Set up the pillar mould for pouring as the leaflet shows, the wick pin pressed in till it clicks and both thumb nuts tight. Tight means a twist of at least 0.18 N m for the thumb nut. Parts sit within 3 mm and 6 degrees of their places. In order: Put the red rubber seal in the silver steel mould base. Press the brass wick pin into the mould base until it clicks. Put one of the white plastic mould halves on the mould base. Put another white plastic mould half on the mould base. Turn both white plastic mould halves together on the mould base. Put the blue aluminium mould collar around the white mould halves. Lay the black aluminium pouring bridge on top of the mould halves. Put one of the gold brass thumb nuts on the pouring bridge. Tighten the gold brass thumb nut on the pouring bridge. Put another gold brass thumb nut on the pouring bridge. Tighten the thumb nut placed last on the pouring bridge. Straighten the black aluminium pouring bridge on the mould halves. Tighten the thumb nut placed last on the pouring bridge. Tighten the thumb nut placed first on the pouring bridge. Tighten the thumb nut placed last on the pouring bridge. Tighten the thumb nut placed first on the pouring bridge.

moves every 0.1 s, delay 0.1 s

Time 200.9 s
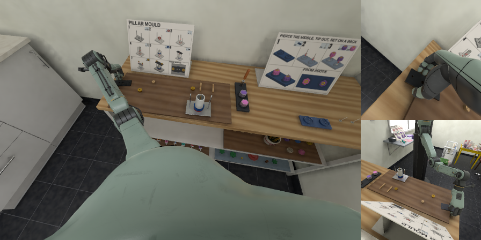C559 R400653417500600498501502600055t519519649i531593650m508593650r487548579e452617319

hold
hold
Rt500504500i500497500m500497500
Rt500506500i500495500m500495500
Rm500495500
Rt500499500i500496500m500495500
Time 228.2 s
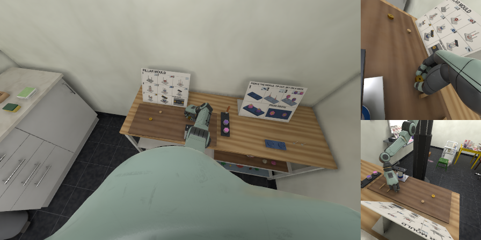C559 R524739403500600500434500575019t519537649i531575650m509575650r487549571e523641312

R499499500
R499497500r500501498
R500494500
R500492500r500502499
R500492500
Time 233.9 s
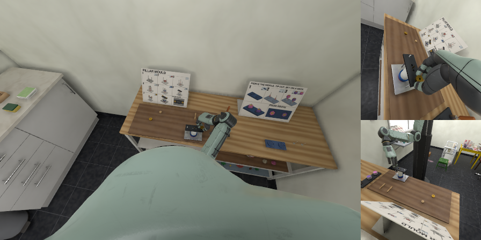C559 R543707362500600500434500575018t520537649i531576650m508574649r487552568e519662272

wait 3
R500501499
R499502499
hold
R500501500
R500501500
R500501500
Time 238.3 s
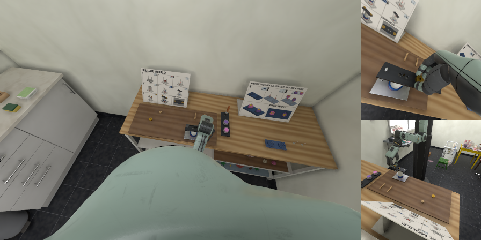C559 R542709362500600500537500593018t519538649i531575650m508575650r487552568e504666253

R499501500499520500500
R499501500500523500500
R499501500500523500500
R499501500499523500500
R499501500499523500500
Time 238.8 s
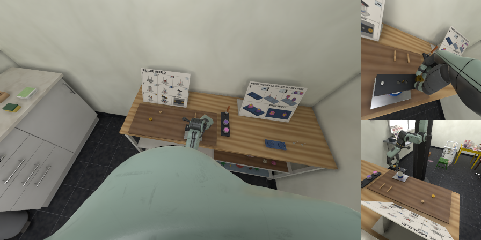C559 R543709362500600500570500572018t519538649i531575650m508575650r487552568e503666254

R499501500499523499500
R499501500499523500500
R499501500500523500500
R499501500500523500500
R499501501499523500500
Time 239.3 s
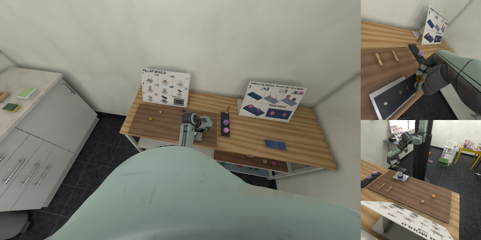C559 R542709362500600501594500535018t519538649i531575650m508575650r487552568e504665261

R499501501499523500500
R500501501499523500500
R500501500499522501500
R500500500499522501500
R500500501499522500500
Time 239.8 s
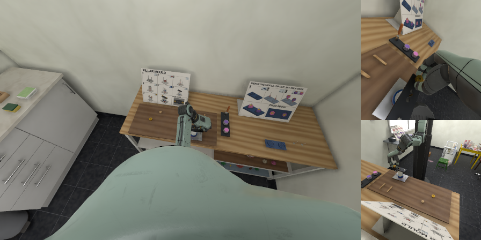C559 R542709362500600500600500492018t520538649i531575650m508575650r487552568e504663274

R500500500499518500500
R500500500500512500500
R500500500500506500500
hold
hold
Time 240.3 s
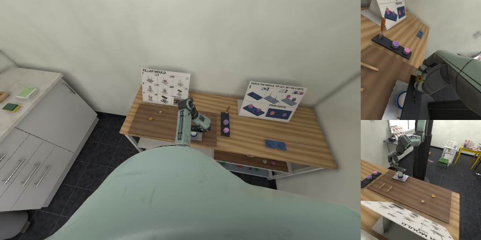C559 R542709362500600500595500468018t520538649i531575650m508575650r487552568e504660282

Rt501511497i499493498m500494498
Rt500504499i500498499m500498499
Rt500499500i500501500m500501500
hold
Ri500501500m500501500
Rt500499500i500501500m500501500
Rt500497500i500503500m500503500
Rt500493500i499507500m500507500r500499503
Ri499505500m500506500r500499506
Rt500497500i500502500m500503500r500499506
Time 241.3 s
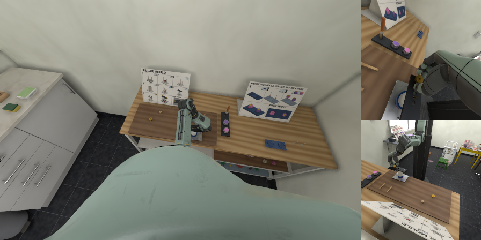C559 R542709362500600500595500468032t520531649i531582650m508581650r487551570e504660283

Rr500499506
Rr500498505
Rr500498505
hold
hold
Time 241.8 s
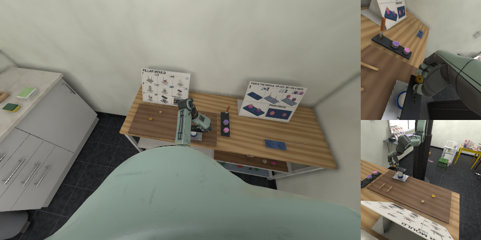C559 R542709362500600500595500468034t519529649i531583650m508583650r487548579e504660283

R500500500500493500500
R500500500500485500500
R500500498500477500500
R500500498500470500500
R500500499501466500500
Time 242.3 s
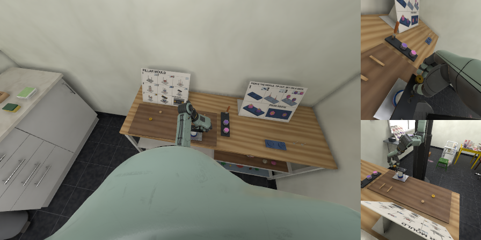C559 R542709362500600499600500495034t519529649i531583650m508583650r487548580e504662276

R500500499501466500500
R500500499501466500500
R500500500501466500500
R500500500501467500500
R501500499501468500500
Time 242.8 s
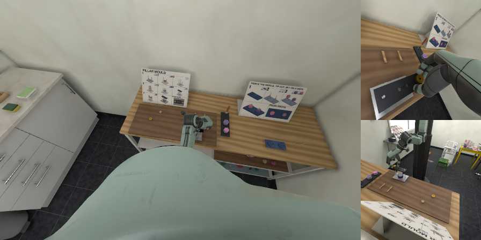C559 R542709362500600499582500557034t519529649i531583650m508583650r487548580e504665259

R501500499501469501500
R500500500501471501500
R500500500501472500500
R501500500500472500500
R501500500500471500500
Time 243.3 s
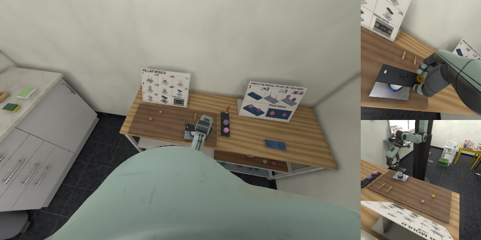C559 R542709362501600500538500592034t519529649i531583650m508583650r487548580e504666253

R501500501500471501500
R501500500500471501500
R501499500500469501500
R501500500500467500500
R501500501500466500500
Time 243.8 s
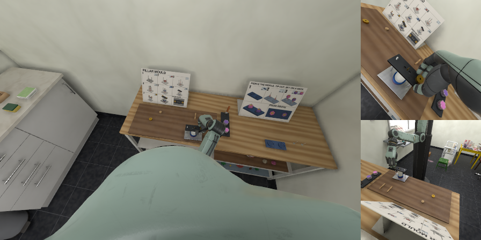C559 R543709362501600500481500598034t519529649i531583650m508583650r487548580e508665259

R501500501500466501500
R501499500499471501500
R500499500499479501500
R499500500499489501500
R500500500499496500500
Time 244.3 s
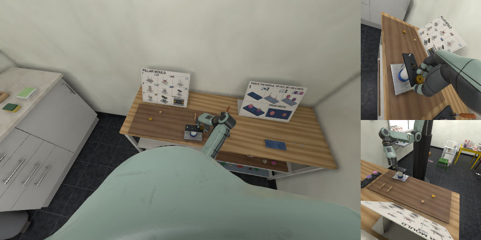C559 R542709362500600501435500576034t519529649i531583650m508583650r487548580e517662271

hold
hold
R500500500500498500500
R500500500500495500500
R500500500500492500500
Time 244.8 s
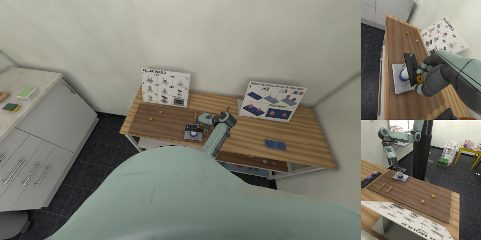C559 R543709362500600500432500573034t519529649i531583650m508583650r487548580e519661272

R500500500500489500500
R500500500500486500500
R500500501500485500500
R500500501500484500500
R500499501500484500500
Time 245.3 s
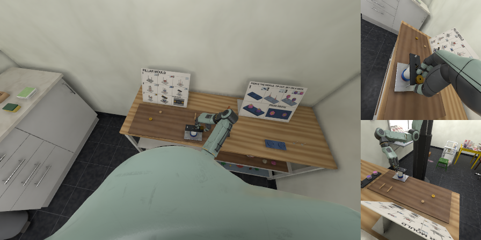C559 R543709362500600501416500555034t519529649i531583650m508583650r487548580e522659278

R499500500499486500500
R500500500499488500500
R500500500500491501500
R500499500500494501500
R500499499500497500500
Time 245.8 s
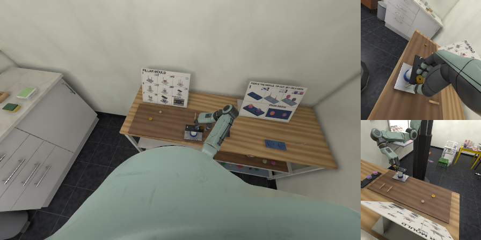C559 R542709362500600500406499534034t519529649i531583650m508583650r487548580e526656284

hold
hold
hold
Rt500504500i500496500m500497500
Rt500508500i500492500m500493500
Rt500510500i500490500m500490500
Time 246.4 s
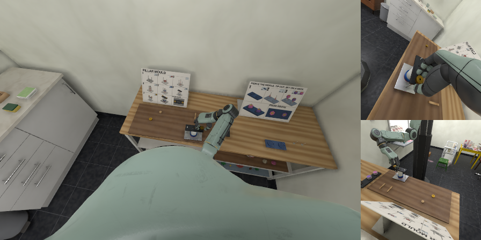C559 R542709362500600500405500532030t520531649i531580650m508581650r487548580e526656285

Rt500505500i500494500m500495500
Rt500501500i499499500m500499500
Rt500507497i499497498m500498498r500500499
Rt501513496i499494498m500495497r500500496
Rt501516495i499492497m500493497
R500500500500501500500r500500496
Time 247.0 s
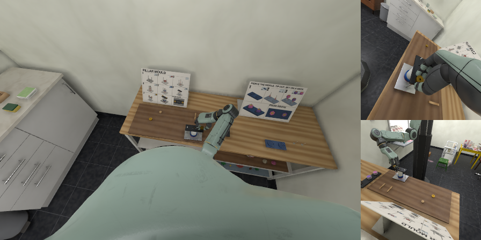C559 R542709362500600500405500532019t519537648i531575650m508576650r487548578e526656285

R500500500500504500500r500500497
R500499500500508500500r500500497
R500499500500512500500r500500497
R500500500500516500500t502515496r500501497
R500500500500518500500
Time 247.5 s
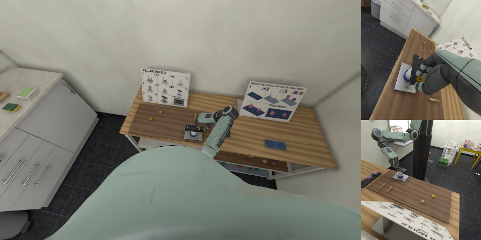C559 R542709362500600500410500543019t519537648i531574650m508576650r487548573e525657282

R500500500500519500500r500501497
R500500500500519500500
R500500500500519499500
R500500500500519499500r500502499
R500500500501519500500
